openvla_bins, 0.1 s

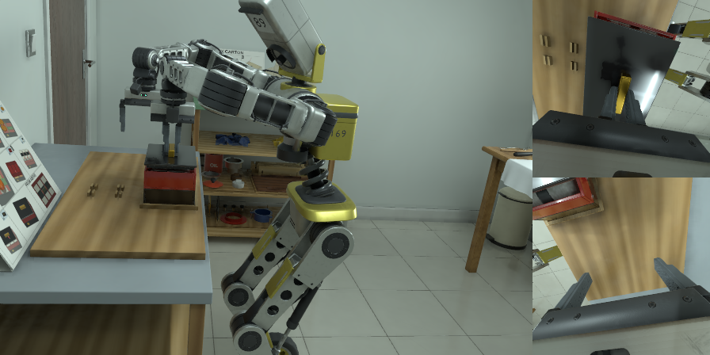R -372 -148 1553, -10 94 32, -98 -5 -17, 110. L -251 -79 1359, -9 95 31, 98 4 17, 15. Base. Camera 537, 10 -94 -32

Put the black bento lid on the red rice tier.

128 128 128 128 128 128 255 127 128 130 128 128 128 0 128 128 128
